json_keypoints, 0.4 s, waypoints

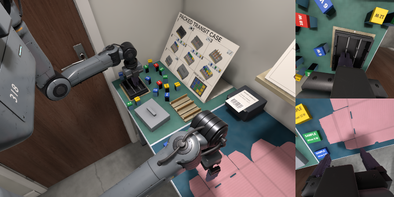R 414 -168 134, 0 0 -100, 0 -100 0, 94. L 367 390 35, 0 0 -100, -99 -11 0, 2. Base. Camera 239 -351 739, 15 64 -75, 92 -37 -13
{"right": {"points": [414.1, -168.1, 253.9, 414.1, -111.1, 133.9, 414.1, -225.1, 133.9]}, "left": {"points": [366.9, 389.7, 155.5, 356.0, 388.8, 35.5, 378.0, 391.3, 35.5]}, "base": [0.0, 0.0, 0.000]}

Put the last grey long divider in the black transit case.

{"left": {"points": [366.9, 389.7, 151.5, 350.1, 388.2, 31.4, 384.0, 391.9, 31.5]}, "base": [0.0, -0.2, 0.000]}
